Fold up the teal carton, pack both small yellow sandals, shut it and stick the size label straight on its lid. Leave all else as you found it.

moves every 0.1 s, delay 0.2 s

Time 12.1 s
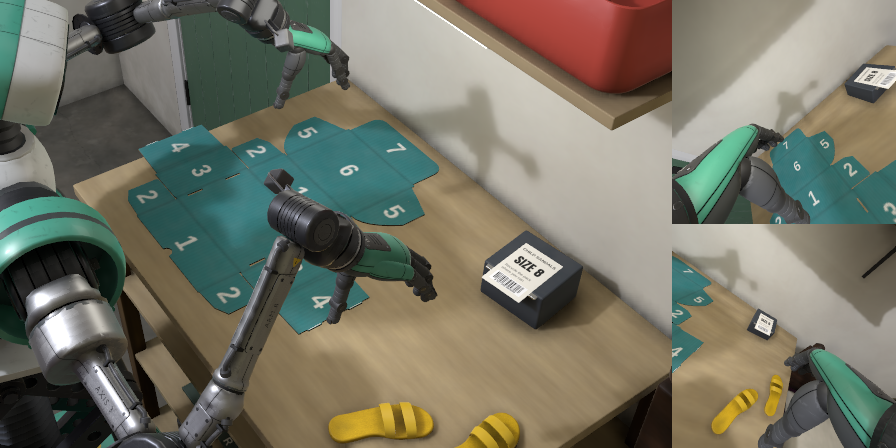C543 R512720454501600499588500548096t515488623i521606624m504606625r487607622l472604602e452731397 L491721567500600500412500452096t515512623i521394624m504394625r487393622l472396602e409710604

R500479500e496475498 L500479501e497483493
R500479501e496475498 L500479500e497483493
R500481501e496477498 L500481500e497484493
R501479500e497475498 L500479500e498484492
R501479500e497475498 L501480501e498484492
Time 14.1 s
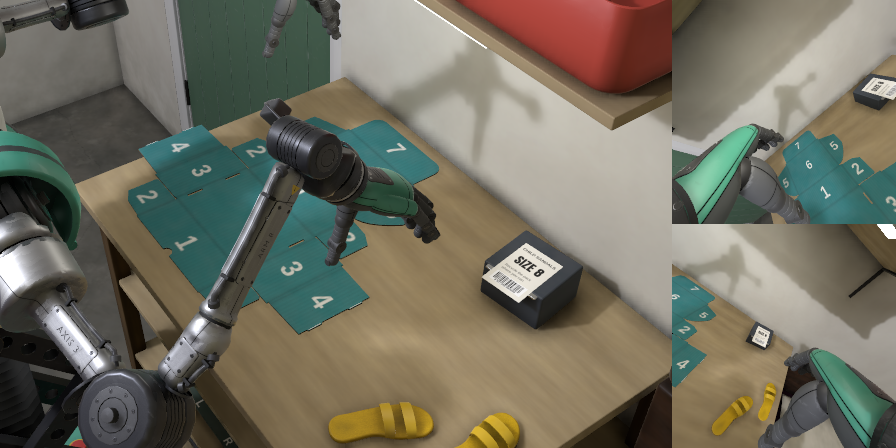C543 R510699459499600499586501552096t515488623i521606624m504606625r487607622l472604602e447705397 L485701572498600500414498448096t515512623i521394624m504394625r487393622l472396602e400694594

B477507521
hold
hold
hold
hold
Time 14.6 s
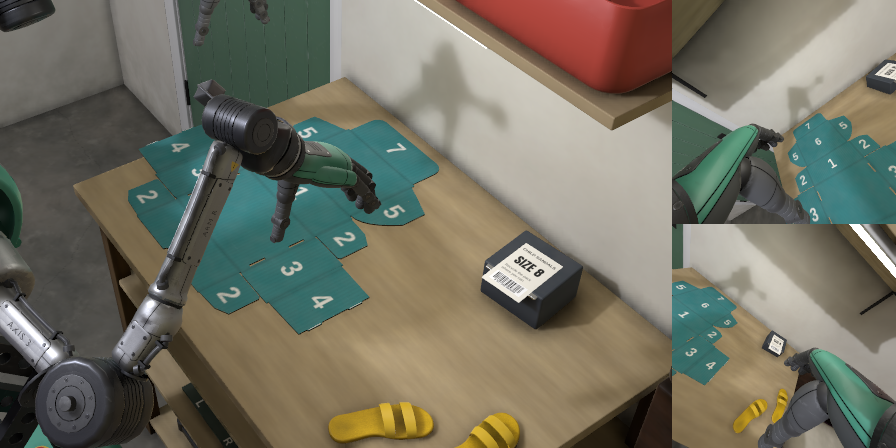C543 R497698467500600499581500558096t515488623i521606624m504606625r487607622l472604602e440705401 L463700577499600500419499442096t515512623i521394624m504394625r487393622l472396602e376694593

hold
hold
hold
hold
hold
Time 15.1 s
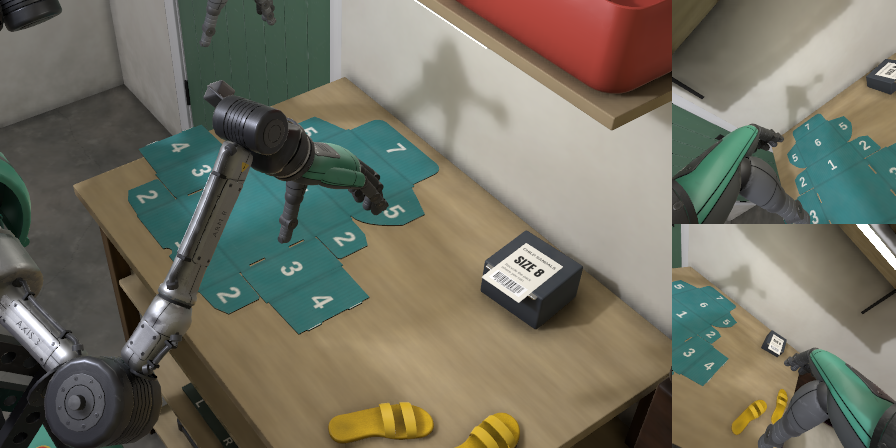C543 R496697467500600499581500558096t515488623i521606624m504606625r487607622l472604602e440705401 L462700577499600500419500442096t515512623i521394624m504394625r487393622l472396602e376694593

hold
R498499500 L498500500
R498504500e502509504 L499504500e506518493
R500511500e504519507 L500511500e513536486
R502514501e506523508 L501515500e516542482
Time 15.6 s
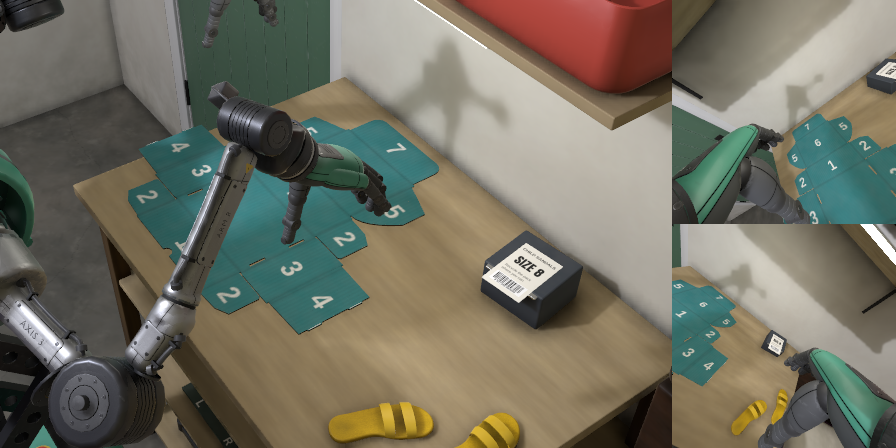C543 R497698467500600499581500558096t515488623i521606624m504606625r487607622l472604602e440706401 L463701577499600500419500442096t515512623i521394624m504394625r487393622l472396602e377697592

R502509500e505517506 L501509500e514533481
R500501499e503507504 L500501500e509518485
Le504506492
R497498499
hold
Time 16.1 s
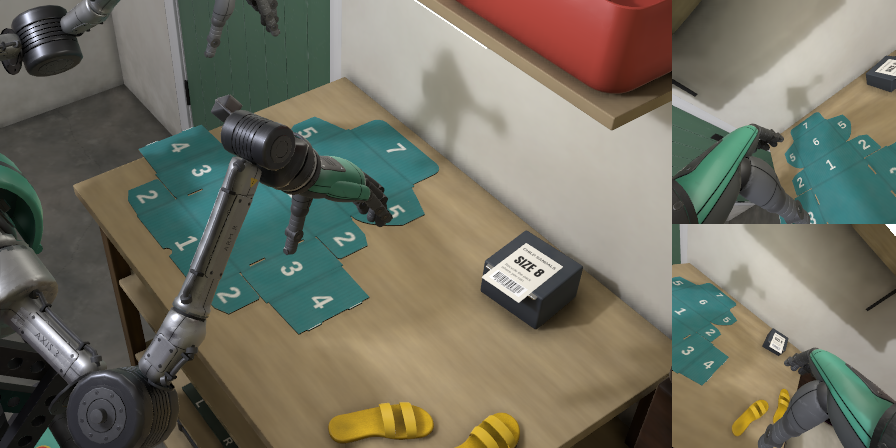C543 R498702467500600499581500558096t515488623i521606624m504606625r487607622l472604602e442713404 L463704577499600500419499442096t515512623i521394624m504394625r487393622l472396602e382710585

hold
Rt500499500i500502499
Rt500492497i500509496m500505498r500502499
Rt498485492i500517490m500513492r500510495l499505497 L499499500
Rt500481487i500521485m500518487r500513492l499511492
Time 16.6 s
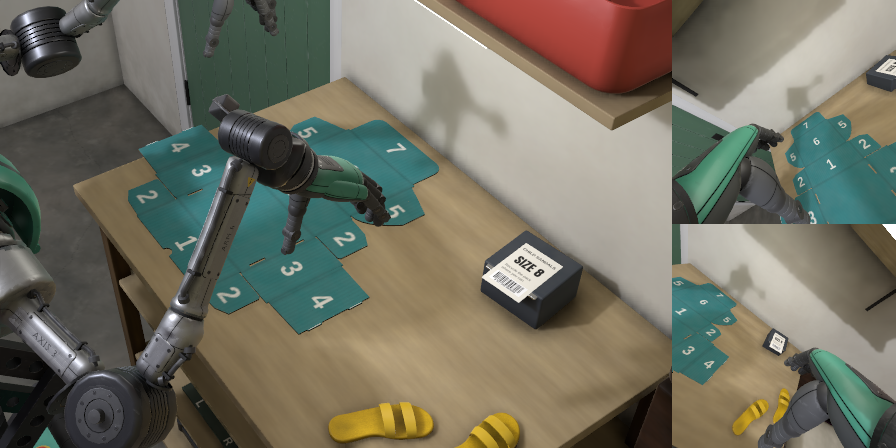C543 R497702467500600499581500558096t515486622i521607624m504608625r487607621l472604602e442713404 L463705577499600500419499442096t515512623i521394624m504394625r487393622l472396602e382711585

Rt503484487i500514489m500517487r500520485l498517485
Rt502491491i500509490m500512491r500514488l499513488
Rt498496495m500506495r500509492
Rt498499498l499505494
hold
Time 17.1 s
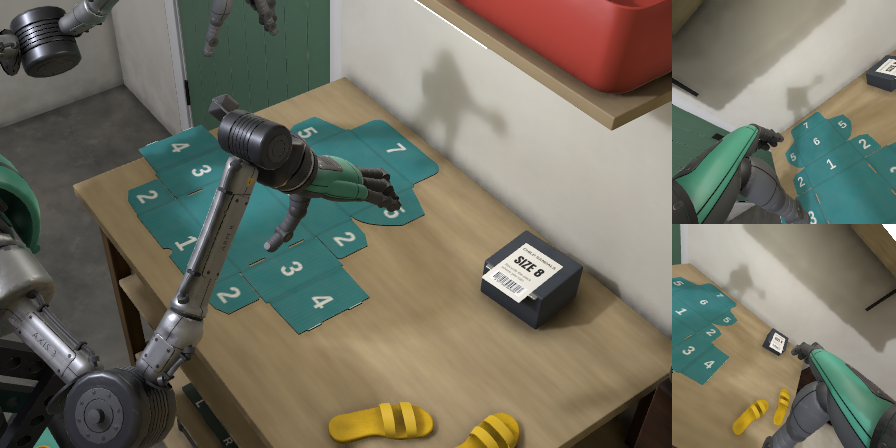C543 R497702467500600499581500558096t516464607i521629608m504630609r487629605l470622587e442713404 L463704577499600500419499442096t515512623i521394624m504394625r487393622l472396602e382710585

R500500501
R502504504500501501500
R505511508501501502500e502504505
R508518513502502504500e504509509
R511526520503502505500e505511512
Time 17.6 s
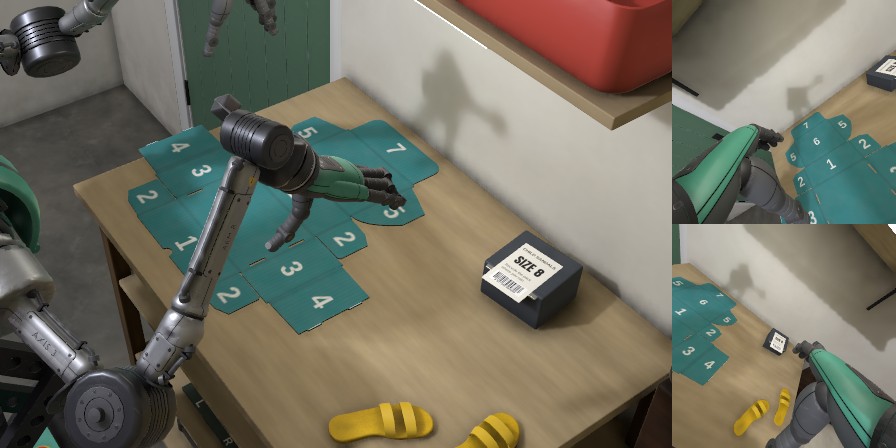C543 R498703468499600499582501558096t515464606i521630607m504630608r487630605l469625583e442713404 L463704577499600500419499442096t515512623i521394624m504394625r487393622l472396602e382710585

R512533526502503506500e506512513
R512539532502503506500e507513517
R510545539502503507500e508515521
R508548545501502506500e509515524
R504551549499502505500e510514526
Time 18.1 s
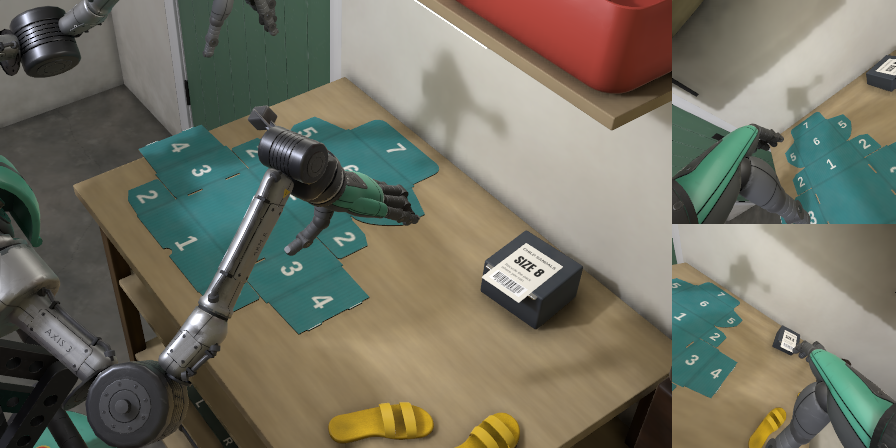C543 R503719481489599504584508554096t515464606i521630607m504630608r487630605l469625583e445718410 L463704577499600500419499442096t515512623i521394624m504394625r487393622l472396602e382710585

R500552551498501504500e509512527
R495551553498500503500e509510528
R491548552497499501500e508508528
R488546549496498500500e507507528
R487540544496497498500e506504526
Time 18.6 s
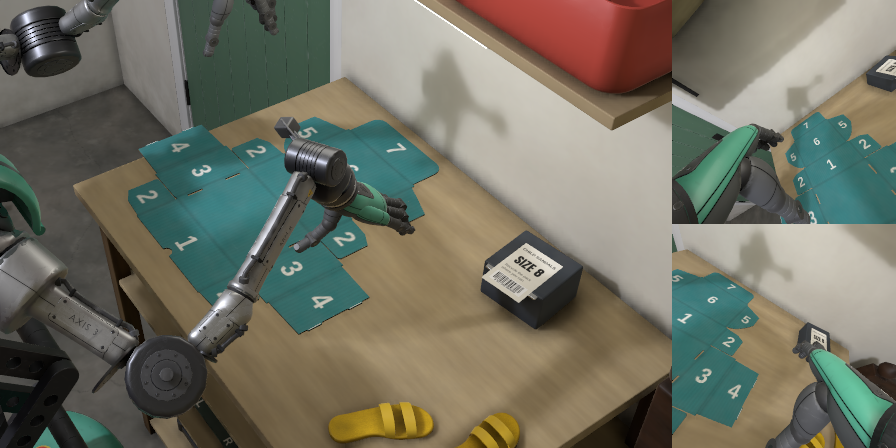C543 R503748509480598500583517552096t515464606i521630607m504630608r487630605l469625583e451725427 L463705577499600500419499442096t515512623i521394624m504394625r487393622l472396602e382711585

R487536539496497497500e505503523
R487530533497497497500e505502520
R489524526497497497500e504501517
R492518519498497497500e502500512
R494511512499498498500e501500508
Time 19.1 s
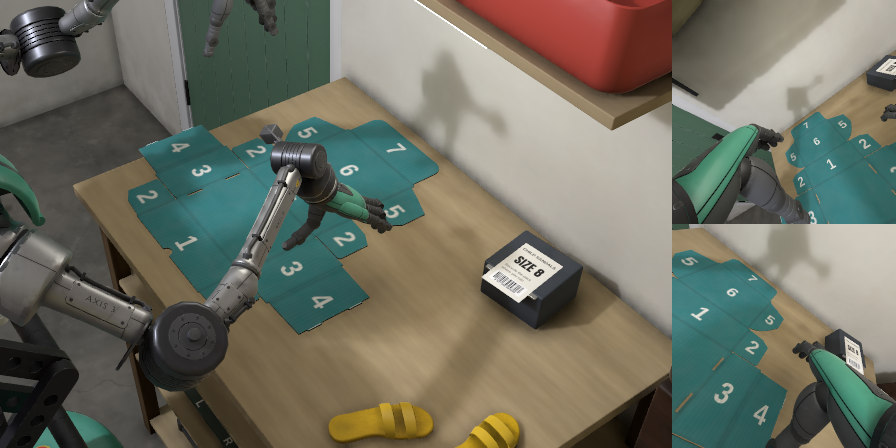C543 R498764526483598492582518555096t515464606i521630607m504630608r487630605l469625583e453727438 L463705577499600500419499442096t515512623i521394624m504394625r487393622l472396602e382710585

R497505506e500500504
R499501502
hold
hold
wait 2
R499499499
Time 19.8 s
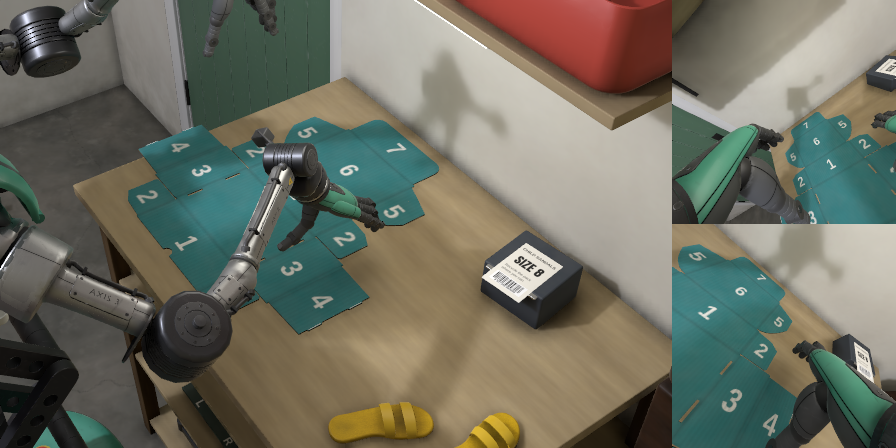C543 R496769531485598490581518556096t515464606i521630607m504630608r487630605l469625583e454727442 L463704577499600500419499442096t515512623i521394624m504394625r487393622l472396602e382710585

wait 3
Lt500501500i500499500
Lt500506498i500493497m500496498r500499499
Lt500514493i500484491m500489494r500492496l500496497
Lt502520487i500479485m500481487r500488493l499489492
Lt502518486m500482486r500481487l498486488
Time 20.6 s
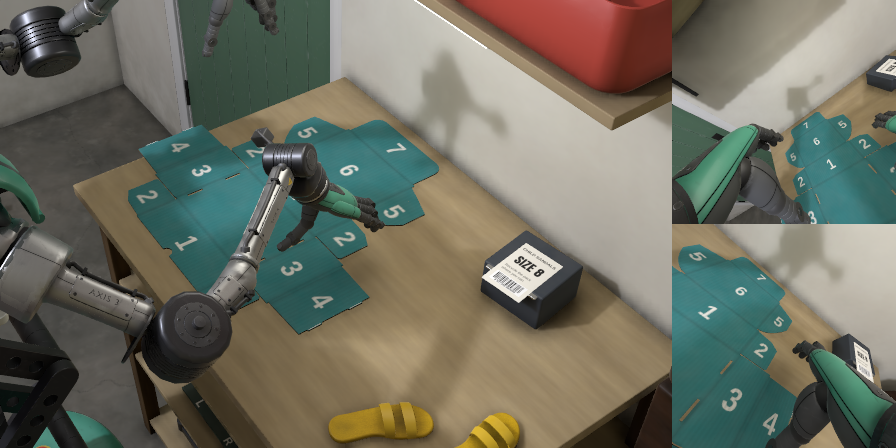C543 R496768531485598490581518556096t515464606i521630607m504630608r487630605l469625583e454727441 L463704577499600500419499442096t515518621i521388622m504389623r487391620l472395602e382710585

Lt497510490i500490490r500487490l498485487
Lt498504496i500495495m500494495
Lt499501498r500495495
Ll499496496
R500502500t500504505i500495504m500495504r500496504l502496505 L499503502t500495504i500506505m500505504r500506505l501506506
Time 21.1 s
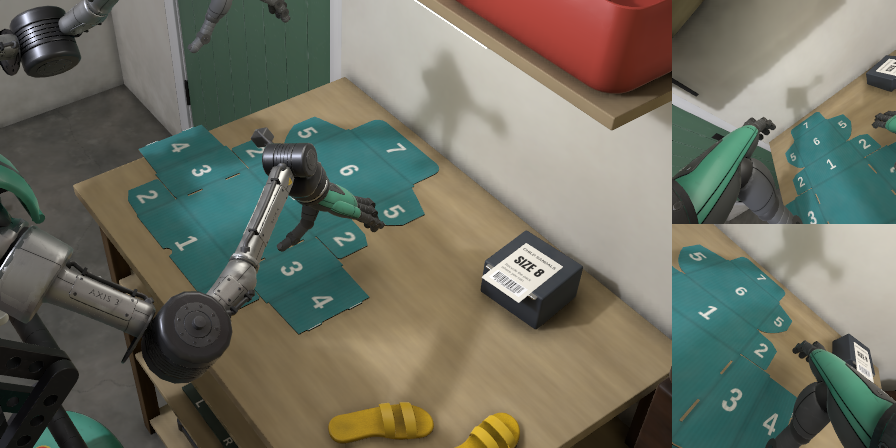C543 R496768531485598490581518556096t515464606i521630607m504630608r487630605l469625583e454727441 L463704577499600500419499442096t515536607i521371608m504370608r487372607l470379588e382710585

R500507500t501510509i500490509m500489509r500490509l503491510 L496510506t500489509i500512510m500511509r500511510l502511510e492503510
R499511500t501511509i500489510m500488510r500488510l502489511 L492520512499500501500t500489509i500513510m500512510r500512509e483504519
R499512500t500509507i500488509m500488509r500487509l501489510 L487530519498500502500t500491507i500513509m500512509r500512508l501510508e475508524
R499509501500500499500t500506504i500486509m500488508r500487508l500489509 L485538524498500502500t500494504i500513508m500512508r500512507l500505504e472516521
Rt500504502i500491505m500489506r500494503l500496503 L483542525498500502500t500495502i500507503m500506503r500505503l500505503
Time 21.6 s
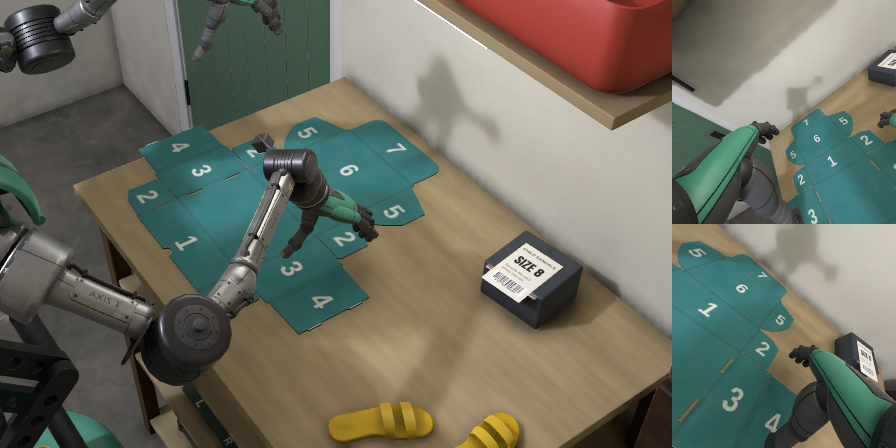C543 R496772531485598490581518556096t515475616i521618618m504617619r487618615l472613596e454728441 L460712581498600499419497442096t515525616i521384619m504383619r487384616l472390598e376713591

R500501500t500504502i500493504m500494503r500495503l500496503 L483543525498500503500t500496502i500505503m500506503r500505503l500503502
Rt500505502m500497501r500497502l500497502 L483542525498501503500t500494503m500504502
Rt500506504i500498501m500501500r500497502 L484543526t500495503i500501500m500501500
Rt500505501i500495502m500497501 L484542526499500502500t500488503i500509503m500506501r500501500
Rt500499500i500501500m500499501 L483543526498500503500t500497502i500500501m500501501
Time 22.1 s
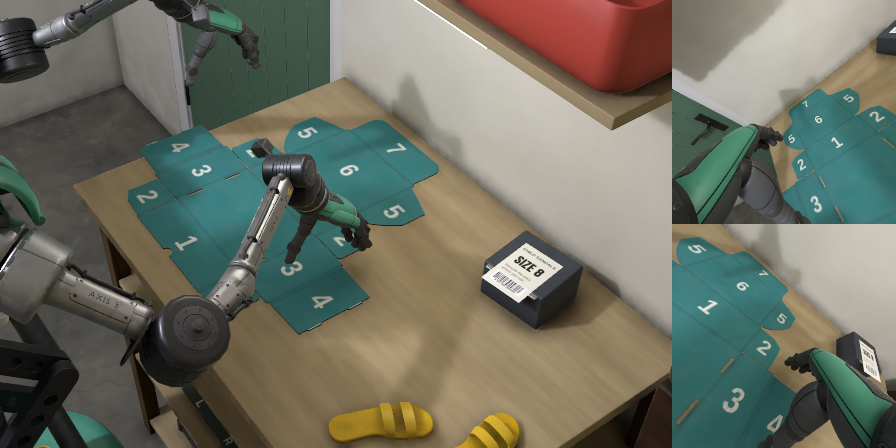C543 R496774531486599490581517556096t515484621i521605624m504607625r488608621l472605602e453728441 L451734594494600496418492443096t515516621i521394624m504392625r488393622l472395602e361724597

Rt500502501 L483542525498500503500t500492502i500502501m500502501
Rm500501500 L483543525498500502500t500503500i500496499m500498500
L483542526499500502500
L483543526499500503500
L484542525498500503500
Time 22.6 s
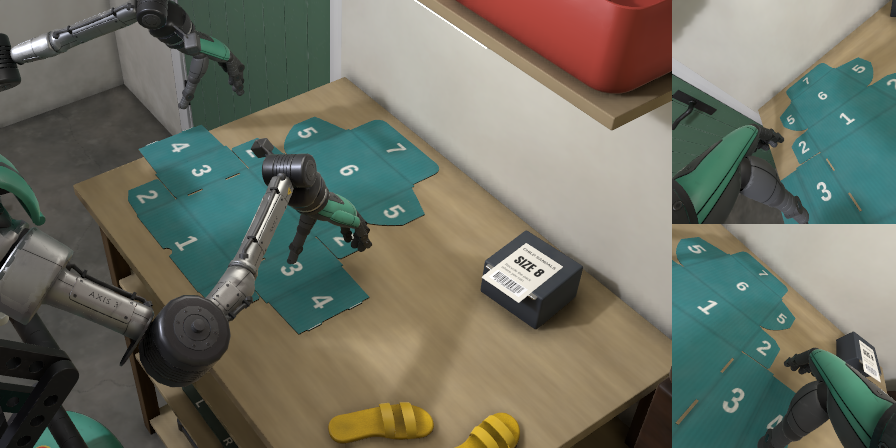C543 R496774531486599490581517556096t515487622i521604625m504607625r488607621l472605602e453728441 L443754606490599493419487443096t515510624i521394624m504394625r488393621l472395602e350731599

L486537522
L489527517499500501500
L493517510
hold
hold
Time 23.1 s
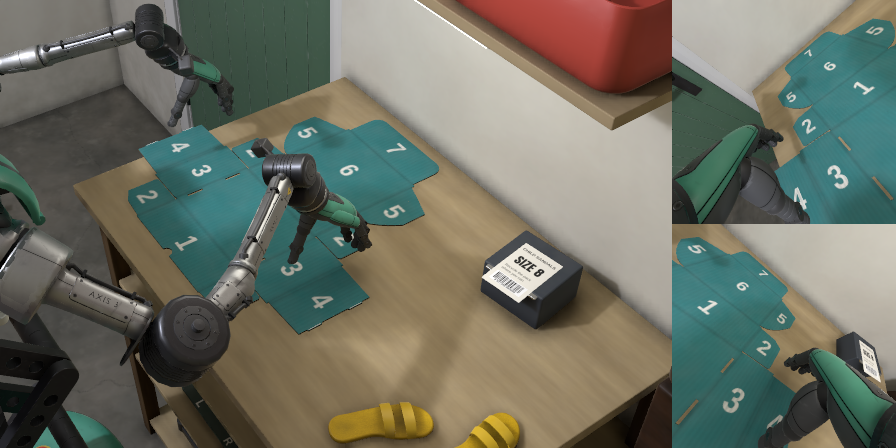C543 R496773531486599490581517556096t515488623i521604625m504607625r488607621l472605602e453728441 L436773617486598490419483444096t515513623i521393624m504393625r488393621l472395602e340735599

hold
L500500500
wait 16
R500507499 L500507499
R500515498 L501515499
R500523498 L502523498
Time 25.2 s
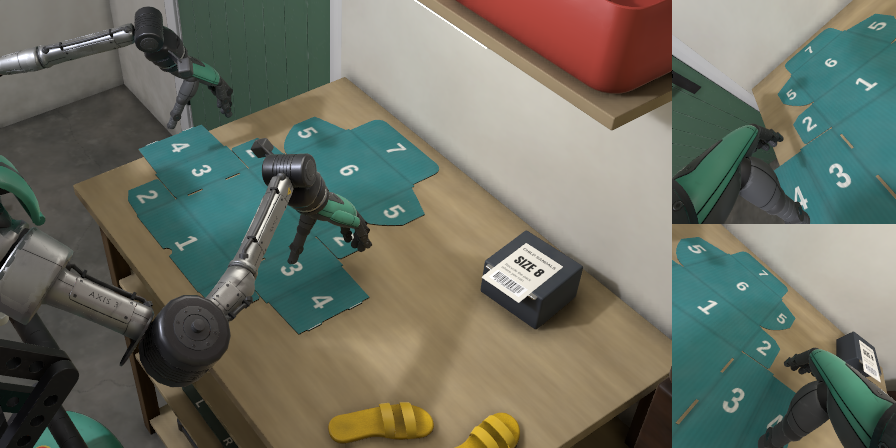C543 R496774531486599490581517556096t515488623i521604625m504607625r488607621l472605602e453729441 L436774617486599490419483444096t515513623i521393624m504393625r488393621l472395602e339736599

R500525498 L502524499
R500520499 L501520499
R500512500 L500512499
R500505500 L500505499
hold
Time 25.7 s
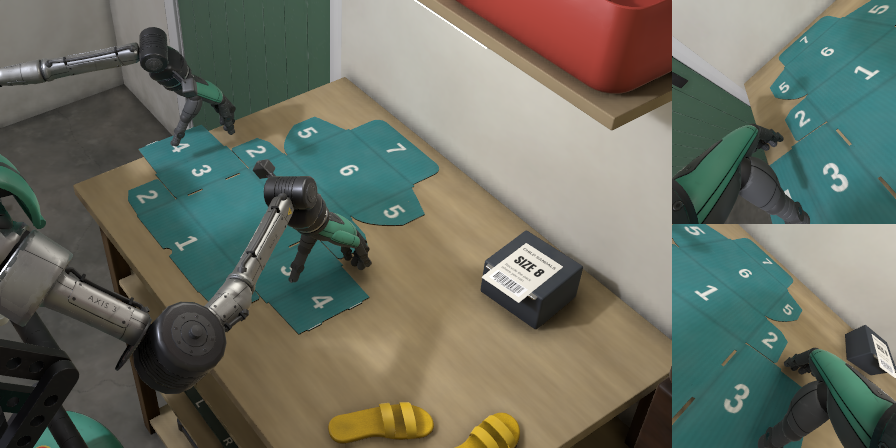C543 R497784530486599490581517556096t515488623i521604625m504607625r488607621l472605602e451732441 L437784617486598490419483444096t515513623i521393624m504393625r488393621l472395602e339738597

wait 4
R500501500 L499500500
R500502500 L499502500
R499503500 L500503500
R499503500 L500503500
R499503500 L500503500
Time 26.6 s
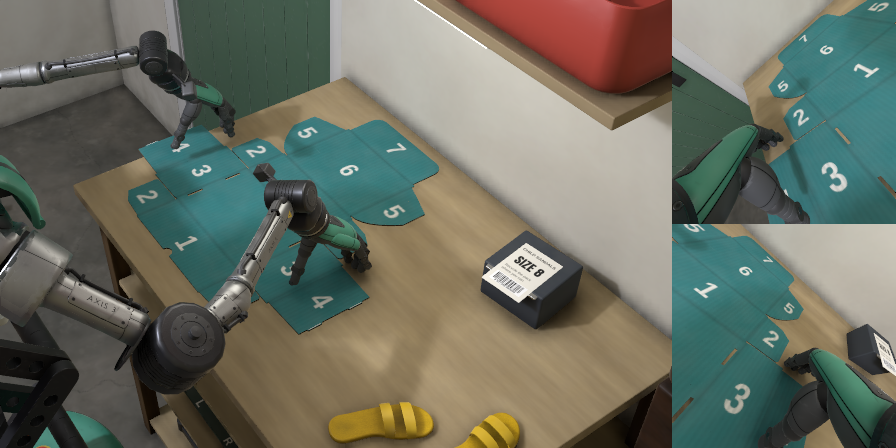C543 R497785530486599490581517556096t515488623i521604625m504607625r488607621l472605602e451732441 L436786617486599490419483444096t515513623i521393624m504393625r488393621l472395602e339739597

R500503500499500501500 L500503500
L500503500
R499503499 L500503500
R499503499 L500503500
L501503500
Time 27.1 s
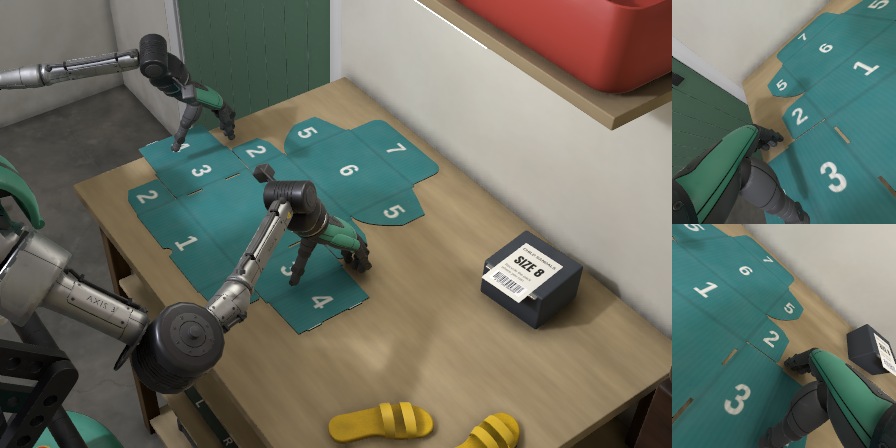C543 R497786530487599490581517556096t515488623i521604625m504606625r488607621l472605602e451732442 L436787617486599490419483444096t515513623i521393624m504393625r488393621l472395602e339739596

L501503500
L500503500
hold
hold
hold
